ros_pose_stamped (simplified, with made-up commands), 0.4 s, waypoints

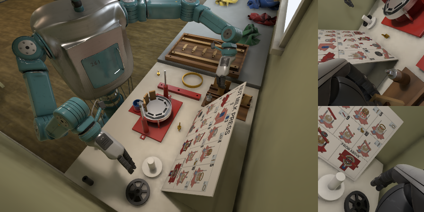R 587 -218 934, 0 0 -100, 98 17 0, 96, tips 15 -12 123, 21 105 125, 4 106 125. L 613 355 897, 22 9 -97, -33 94 2, 3, tips 15 -36 124, 21 -54 125, 4 -54 125. Base. Camera 862 -243 1482, -49 39 -78, 68 73 -6
right_pose: {position: {x: 0.5869, y: -0.2177, z: 0.9338}, orientation: {x: 0.643, y: 0.766, z: 0.001, w: 0.002}}
right_gripper: {position: 0.0960}
right_thumb: {thumb_x: 0.0150, thumb_y: -0.0123, thumb_z: 0.1228}
right_index: {index_x: 0.0213, index_y: 0.1045, index_z: 0.1247}
right_middle: {middle_x: 0.0041, middle_y: 0.1061, middle_z: 0.1254}
left_pose: {position: {x: 0.6130, y: 0.3548, z: 0.8972}, orientation: {x: -0.167, y: 0.979, z: 0.028, w: 0.116}}
left_gripper: {position: 0.0033}
left_thumb: {thumb_x: 0.0154, thumb_y: -0.0360, thumb_z: 0.1239}
left_index: {index_x: 0.0208, index_y: -0.0540, index_z: 0.1254}
left_middle: {middle_x: 0.0039, middle_y: -0.0545, middle_z: 0.1251}
base: {forward: 0.0000, left: 0.0000, turn_left: 0.000}

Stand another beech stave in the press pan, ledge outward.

right_pose: {position: {x: 0.5869, y: -0.2178, z: 0.9338}, orientation: {x: 0.643, y: 0.766, z: 0.001, w: 0.002}}
right_gripper: {position: 0.0959}
right_thumb: {thumb_x: 0.0150, thumb_y: -0.0124, thumb_z: 0.1227}
right_index: {index_x: 0.0213, index_y: 0.1058, index_z: 0.1241}
right_middle: {middle_x: 0.0043, middle_y: 0.1063, middle_z: 0.1255}
left_pose: {position: {x: 0.5454, y: 0.2463, z: 0.9837}, orientation: {x: -0.161, y: 0.981, z: 0.062, w: 0.092}}
left_gripper: {position: 0.0000}
left_thumb: {thumb_x: 0.0163, thumb_y: -0.0474, thumb_z: 0.1203}
left_index: {index_x: 0.0202, index_y: -0.0453, index_z: 0.1221}
left_middle: {middle_x: 0.0040, middle_y: -0.0509, middle_z: 0.1234}
base: {forward: -0.0001, left: 0.0000, turn_left: 0.000}
